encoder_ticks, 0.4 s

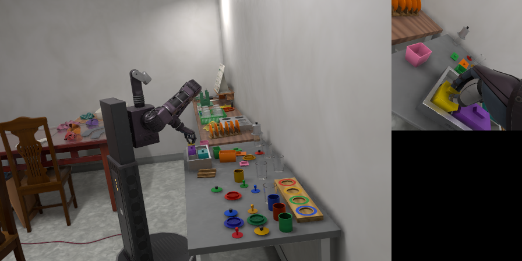R joints 119 -4 -125 134 72 -81 165, 357 8 111, 5 1 -100, 88 -47 4, 8, tips 12 29 105, 20 49 106, 5 50 106, -9 36 47, -18 35 43. Torso joints 625. Base. Camera -602 -1919 752, 45 86 -25, 87 -48 -11
3406,2006,624,3571,2871,1127,3927,8,12,29,105,20,49,106,5,50,106,-9,36,47,-18,35,43,625,0,0,2048

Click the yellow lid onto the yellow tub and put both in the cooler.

3430,2027,640,3577,2885,1133,3894,27,13,19,104,21,60,106,5,59,105,-9,35,50,-18,34,45,625,0,0,2048
